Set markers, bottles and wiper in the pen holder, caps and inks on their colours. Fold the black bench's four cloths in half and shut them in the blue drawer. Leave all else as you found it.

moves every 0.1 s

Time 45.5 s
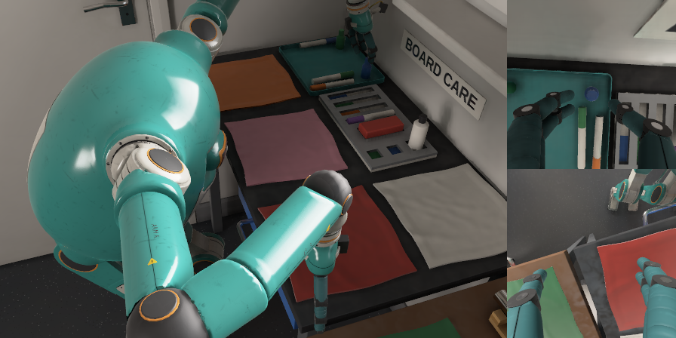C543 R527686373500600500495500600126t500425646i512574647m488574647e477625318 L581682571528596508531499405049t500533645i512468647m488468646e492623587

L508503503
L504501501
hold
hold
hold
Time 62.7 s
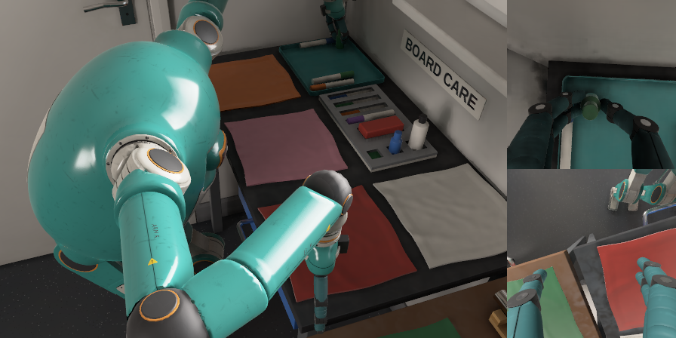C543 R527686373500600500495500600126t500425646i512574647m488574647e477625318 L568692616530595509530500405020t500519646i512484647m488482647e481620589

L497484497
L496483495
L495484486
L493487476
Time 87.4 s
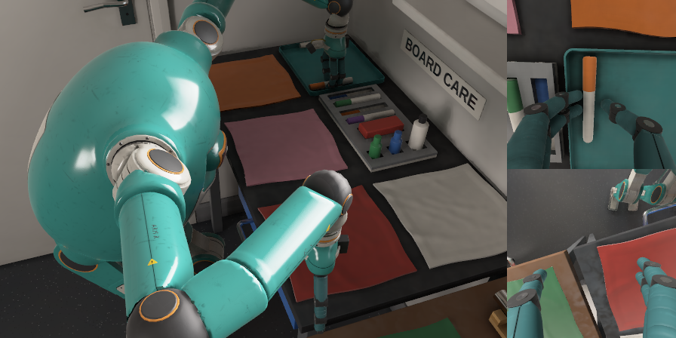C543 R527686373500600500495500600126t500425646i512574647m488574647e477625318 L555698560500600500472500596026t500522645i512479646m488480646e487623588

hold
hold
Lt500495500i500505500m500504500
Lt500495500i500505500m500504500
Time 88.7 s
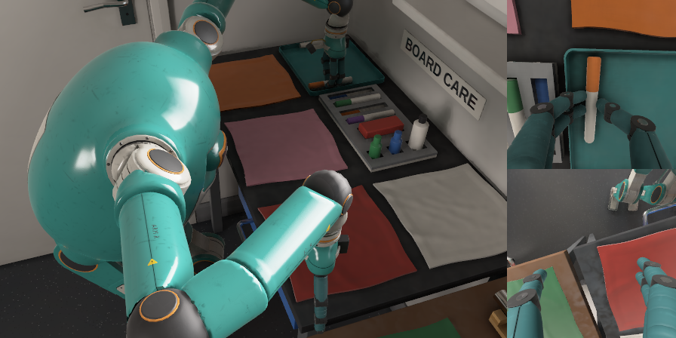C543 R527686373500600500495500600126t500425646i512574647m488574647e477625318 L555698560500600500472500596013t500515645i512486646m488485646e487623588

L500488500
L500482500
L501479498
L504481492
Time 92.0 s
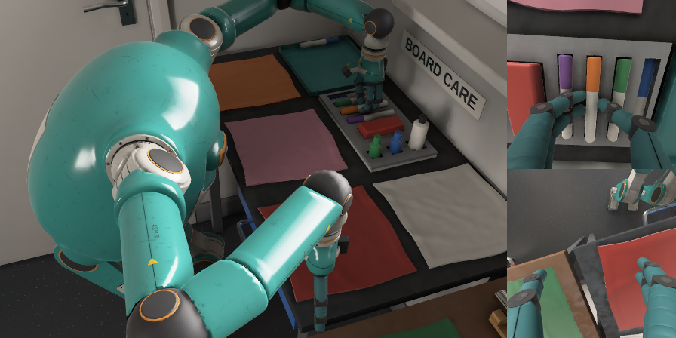C543 R527686373500600500495500600126t500425646i512574647m488574647e477625318 L574695526500600500469500595016t500517646i512484647m488484647e517637575

Lt500503500i500496500m500496500
hold
hold
hold
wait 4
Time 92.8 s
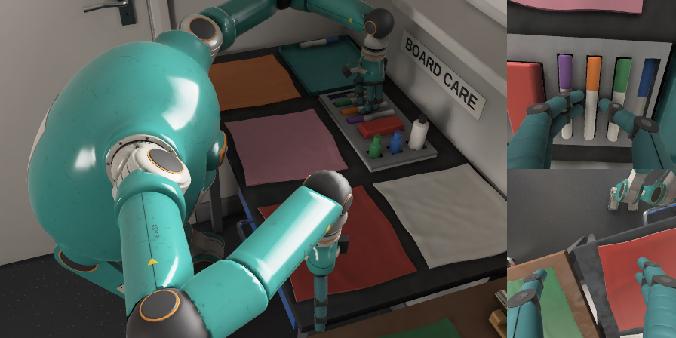C543 R527686373500600500495500600126t500425646i512574647m488574647e477625318 L574695526500600500469500595022t500520646i512481647m488481647e517637575

L500495500
L500489501t500501500i500499500m500499500
L500484501t500502500i500498500
L500481503t500502500m500498500
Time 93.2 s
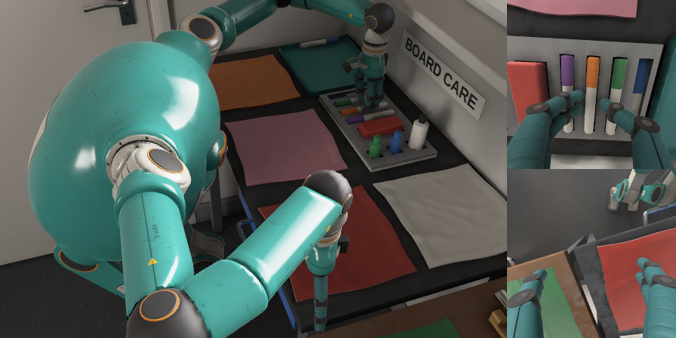C543 R527686373500600500495500600126t500425646i512574647m488574647e477625318 L574691526500600500469500595024t500521646i512480647m488480647e517636575

L497483513t500502500i500498500
L494487524501500500500t500502500m500498500
L492492533
L491497537501500501500i500499500
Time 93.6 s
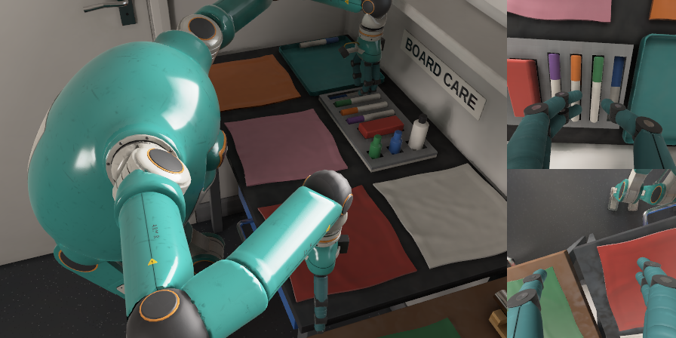C543 R527686373500600500495500600126t500425646i512574647m488574647e477625318 L572685536500600501469499595028t500523646i512479647m488478647e511632579

L491499538t500501500m500499500
L492499538501500500500t500501500i500498500m500499500
L491499539501501500500m500499500
L491499538501501501500t500501500m500499500
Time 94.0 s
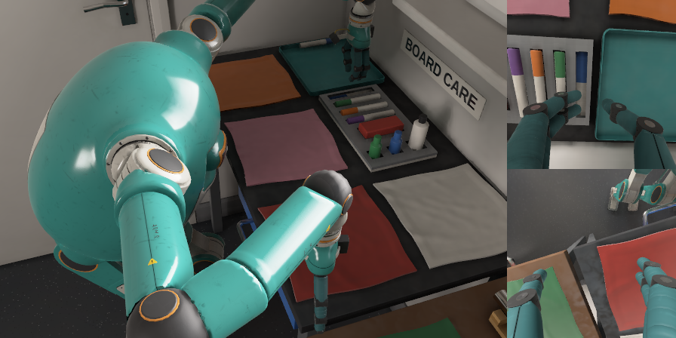C543 R527686373500600500495500600126t500425646i512574647m488574647e477625318 L567685553500600502470498595030t500524646i512477647m488477647e500628584

L491499538m500499500
L492499537501500500500t500501500i500499500m500499500
L491499537502500500500m500499500
L491499538t500501500m500499500
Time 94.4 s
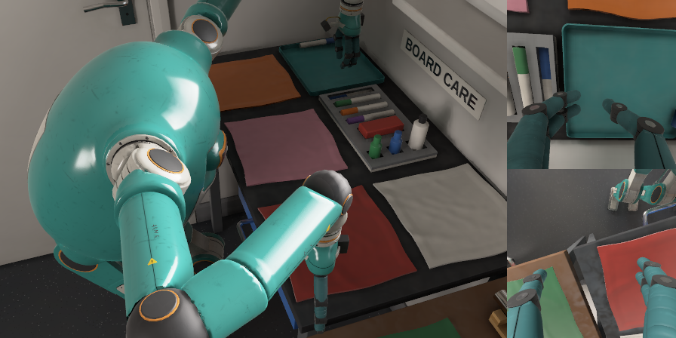C543 R527686373500600500495500600126t500425646i512574647m488574647e477625318 L563684569499600504470496595032t500525646i512476647m488476647e492624587

L491499538t500501500m500499500
L491499538501500500500t500501500i500499500m500498500
L491499539t500501500m500499500
L491499538502501501500t500501500i500498500m500499500
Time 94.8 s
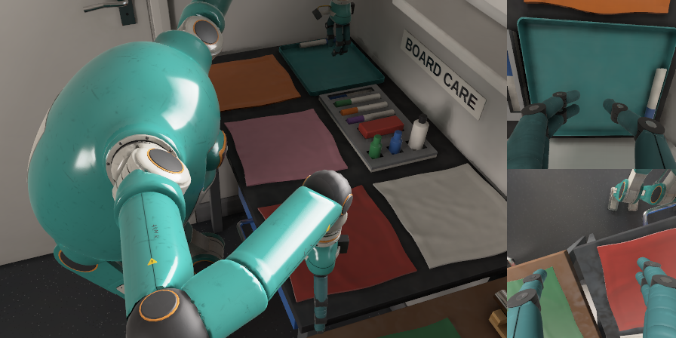C543 R527686373500600500495500600126t500425646i512574647m488574647e477625318 L559684587499600505470495595034t500526646i512475647m488475647e485620588

L492499538t500501500
L492500537
L492501533
L493502530
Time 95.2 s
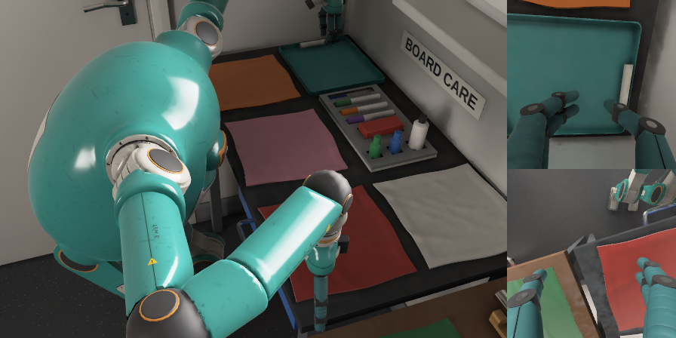C543 R527686373500600500495500600126t500425646i512574647m488574647e477625318 L555684603498600506471494596036t500527646i512474647m488475647e482619588

L494502528
L494504527
L495507524
L496509519
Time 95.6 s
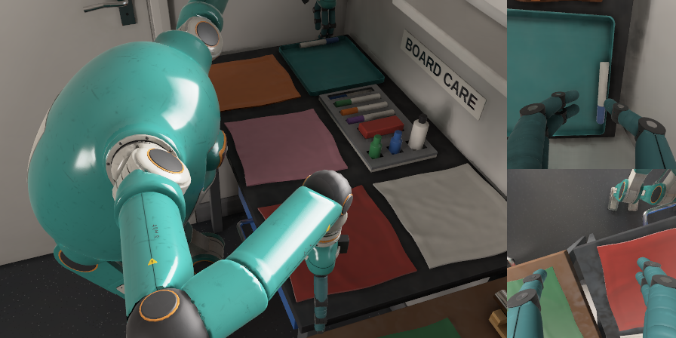C543 R527686373500600500495500600126t500425646i512574647m488574647e477625318 L552686614498600506471494596036t500527646i512474647m488475647e482619588

L497511511
L499512504
L500510500
L500507500
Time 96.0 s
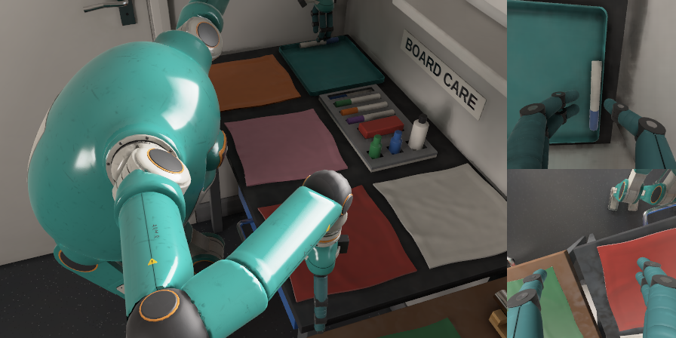C543 R527686373500600500495500600126t500425646i512574647m488574647e477625318 L551690617498600506471493596036t500527646i512474647m488475647e483620588

hold
L500501499
hold
hold
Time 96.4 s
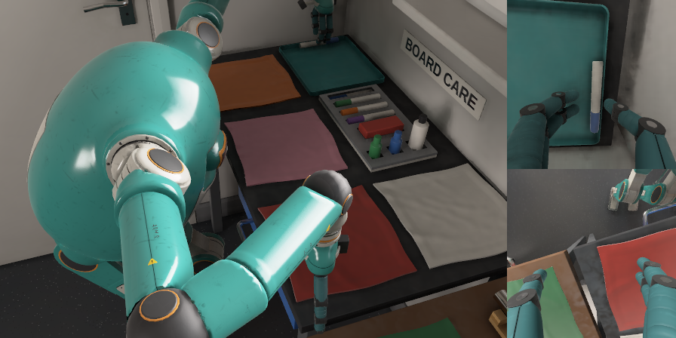C543 R527686373500600500495500600126t500425646i512574647m488574647e477625318 L551691617498600506471493596036t500527646i512474647m488475647e483620589

L501501501503500500500t500499500i500501500m500501500
L501502501506499501500
L501503501507499502500t500495499i500504499m500504499
L501504502508499503500t500496500i500504500m500504500
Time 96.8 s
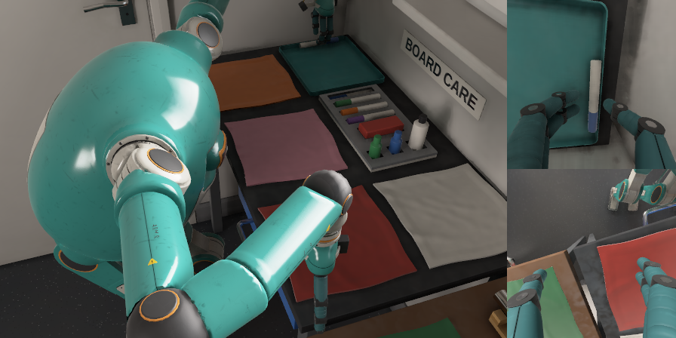C543 R527686373500600500495500600126t500425646i512574647m488574647e477625318 L551692618496599513471486595033t500525646i512475647m488476647e483621589

L502505502510499503500t500497499i500503499m500503499
L501505501510500503500t500493498i500506498m500506498
L500505501506500502500t500499500i500501500m500501500
L500505501t500501501
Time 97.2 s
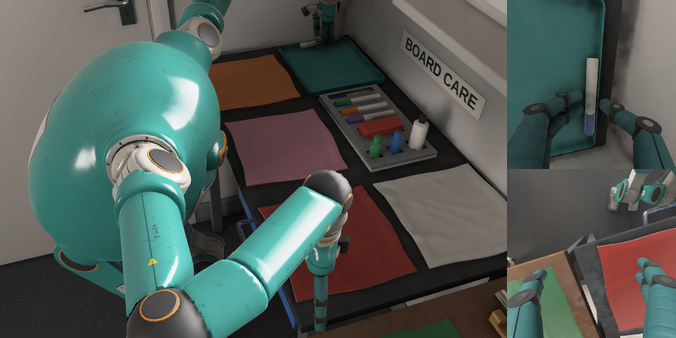C543 R527686373500600500495500600126t500425646i512574647m488574647e477625318 L552694619492596525471473592022t500519644i512480646m488481645e485622589

L500506501501500500500i500499501m500498501
L500505500
L500504499
L500503500
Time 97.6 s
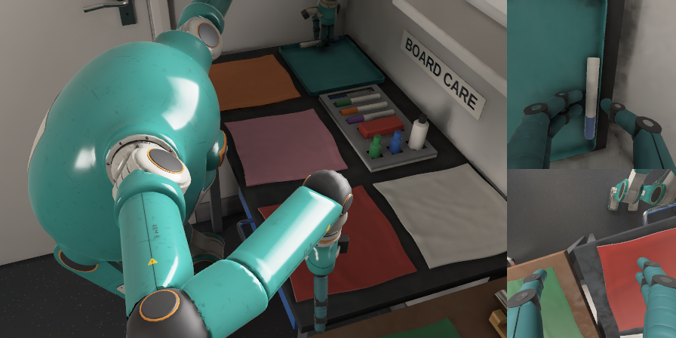C543 R527686373500600500495500600126t500425646i512574647m488574647e477625318 L552696619492596526471472592026t500522646i512479647m488479646e485623589

hold
hold
hold
Lt500495500i500505500m500504500
hold
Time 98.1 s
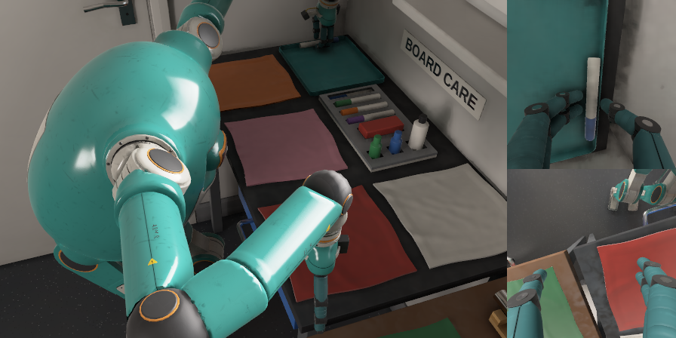C543 R527686373500600500495500600126t500425646i512574647m488574647e477625318 L552697619492596526471472592023t500520646i512481647m488481646e485623589

Lt500495500i500505500m500504500
Lt500495500i500505500m500505500
Lt500499500i500505500
Li500505500m500505500
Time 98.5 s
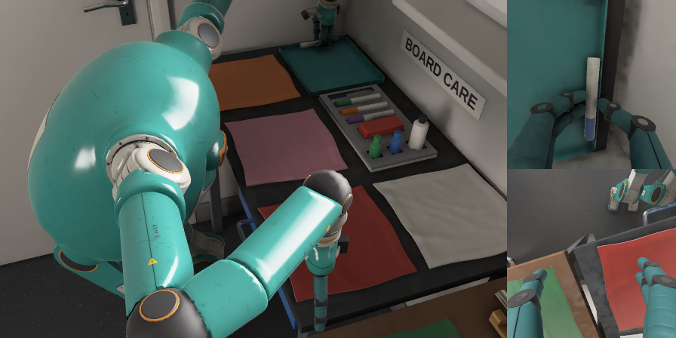C543 R527686373500600500495500600126t500425646i512574647m488574647e477625318 L552696619492596526471472592015t500517646i512486647m488486647e485623589

Li500501500m500505500
Lm500505500
Lt500495498i500503498m500501499
Lt500493497i500505498m500503498
Lt500493498
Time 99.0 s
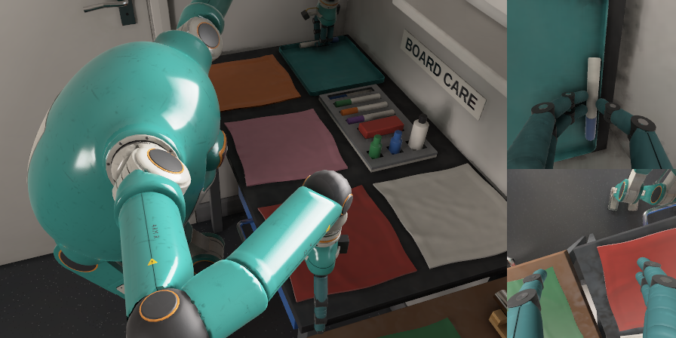C543 R527686373500600500495500600126t500425646i512574647m488574647e477625318 L552696619492596526471473592010t500514644i512488646m488487646e485623589

Li500505499
hold
Lm500504499
hold
Li500505498
Lm500503499
L500500500
L501498499
L501497498
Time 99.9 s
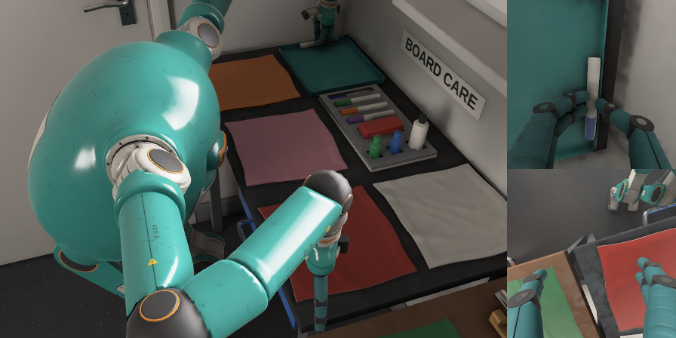C543 R527686373500600500495500600126t500425646i512574647m488574647e477625318 L552696619492596526471472592007t500513645i512490646m488489646e485623589

L501496497t500497499m500503499
L501495494499500500500i500502500
L501495491496500499500t500498499i500502500
L502496489494500498500t500497499i500502500m500502500
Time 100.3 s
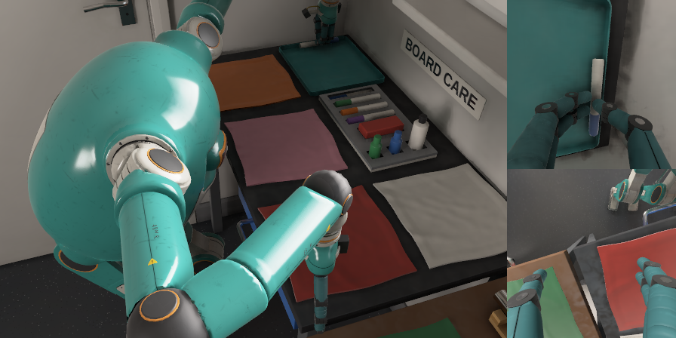C543 R527686373500600500495500600126t500425646i512574647m488574647e477625318 L552694616492597524471475592001t500510644i512493645m488491645e485622589

L502497488493500497500t500499502i500502502m500502502
L501498488493500498500
L501498490494500499500t500499502i500502501m500503501
L501498493495500499500t500496501m500504500
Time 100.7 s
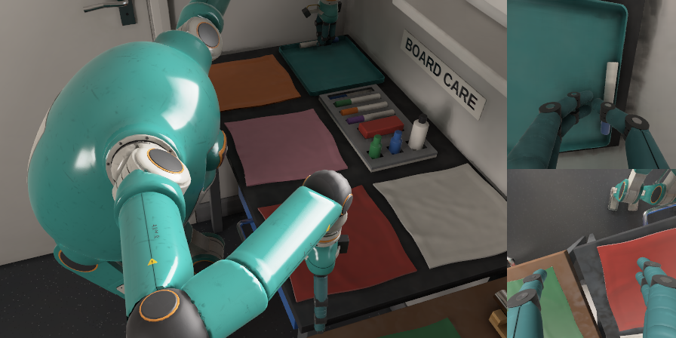C543 R527686373500600500495500600126t500425646i512574647m488574647e477625318 L553693611495599514470485594000t500509645i512494647m488493647e484621588

L500499497t500496498i500504498m500504498
Lt500492496i500507497m500507497
L500500500t500490495i500509496m500509496
Lt500494497i500506498m500505498
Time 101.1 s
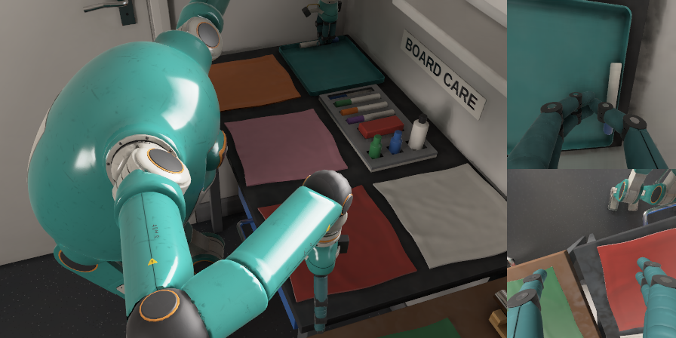C543 R527686373500600500495500600126t500425646i512574647m488574647e477625318 L553693610496599512470487595000t500505644i512497646m488497646e483621588

L500500501t500496498i500503499m500503499
L500500502499500500500t500499500i500499500m500499500
L500500504498500499500t500507501i500492501m500492501
L499499505498500499500t500504501i500496501m500496501
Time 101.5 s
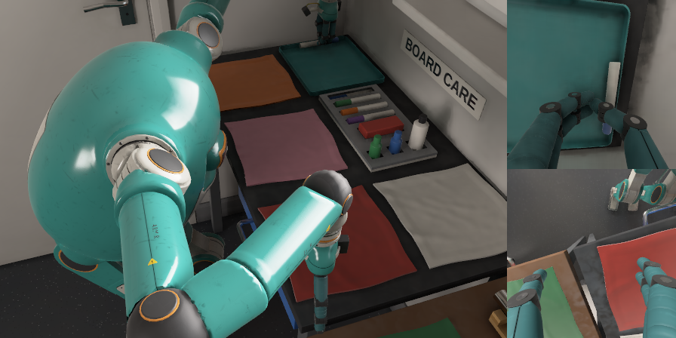C543 R527686373500600500495500600126t500425646i512574647m488574647e477625318 L553693611497599510470489595000t500508645i512494646m488494646e483621588

L499498506498500499500t500510501i500489501m500490501
L500499506497500499500t500503500i500498500m500498500
L500500506497500499500t500509500i500491500m500491500
L500500505498500499500t500501500i500499500m500498500
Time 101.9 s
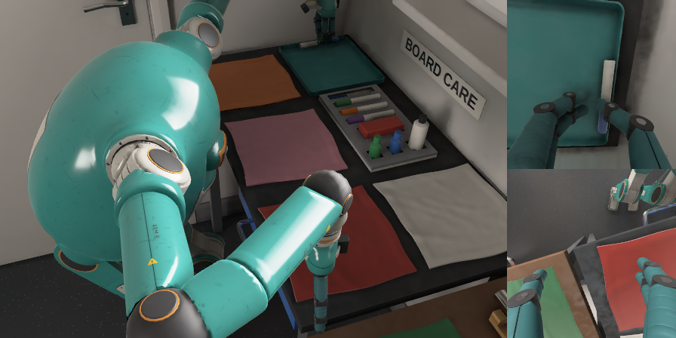C543 R527686373500600500495500600126t500425646i512574647m488574647e477625318 L553692614498600506470494595011t500515645i512487647m488487647e483621589

L499499506498500499500t500508500i500491500m500491500
L499499506497500499500t500501500i500498500m500498500
L499499506t500508500i500491500m500491500
L499500505498500500500t500501500i500498500m500498500
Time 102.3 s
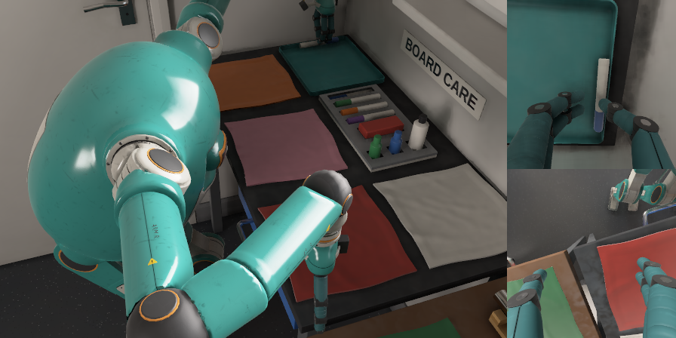C543 R527686373500600500495500600126t500425646i512574647m488574647e477625318 L552692616499600503470497595023t500520646i512481647m488481647e484621589

L500500505498499500500t500507500i500493500m500493500
L500501505498500499500t500505500i500495500m500495500
L500504503498500499500
L499506501
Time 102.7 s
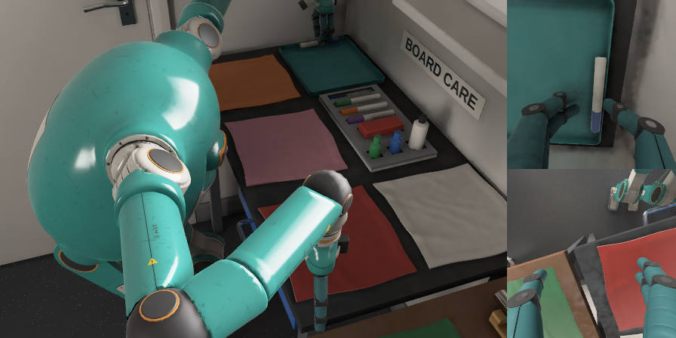C543 R527686373500600500495500600126t500425646i512574647m488574647e477625318 L552693618500600500469500595033t500526646i512476647m488475647e484622589

L500507499
L501506498
L501504496
L502501495
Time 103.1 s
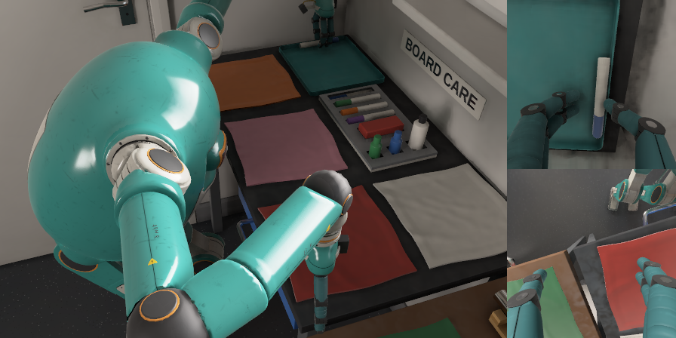C543 R527686373500600500495500600126t500425646i512574647m488574647e477625318 L552695617500600500469500595035t500526646i512475647m488475647e485622589

L502500494
L502500493
L502500493
L502500493
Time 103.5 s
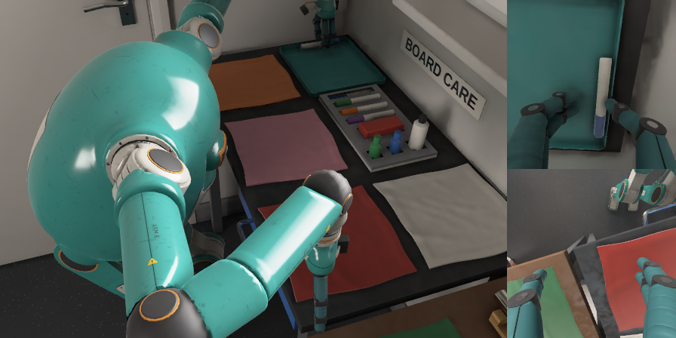C543 R527686373500600500495500600126t500425646i512574647m488574647e477625318 L553695614500600500469500595036t500528646i512475647m488475647e484622589

L502500494
L502500494t500497499
L502500495
L501500497t500496499
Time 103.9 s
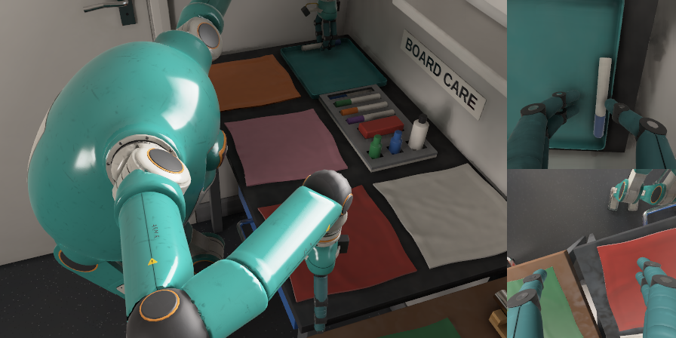C543 R527686373500600500495500600126t500425646i512574647m488574647e477625318 L554695612500600500469500595037t500528646i512475647m488475647e484622589

L501500498500500500500
hold
Lt500495499
Lt500494499
hold
L501499498
L501497499t500493499
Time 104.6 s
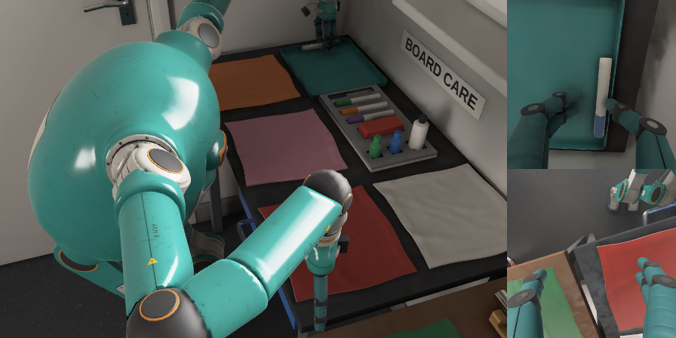C543 R527686373500600500495500600126t500425646i512574647m488574647e477625318 L554695612500600500469500595037t500529646i512475647m488475647e484622589

L501497498
L501498496t500493498
L501500496t500498499
L501501497t500503501
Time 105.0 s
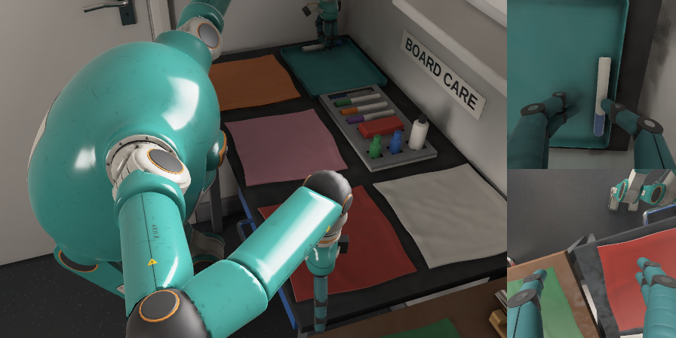C543 R527686373500600500495500600126t500425646i512574647m488574647e477625318 L555694610500600500469500595031t500522645i512475647m488475647e484622589

L501501496t500504501
L501501496
L501502496t500502500
L501502496t500502500
